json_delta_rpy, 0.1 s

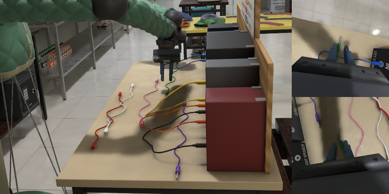R 751 69 71, -1 -50 -87, -100 1 0, 23. L 755 567 71, 1 50 -87, 100 -1 0, 23. Base. Camera 946 -1605 567, -16 93 -32, 99 15 -7

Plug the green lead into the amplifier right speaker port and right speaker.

{"right": {"position": {"x": 0.3, "y": -0.8, "z": -8.9}}, "left": {"position": {"x": -0.9, "y": 0.8, "z": -8.9}}}
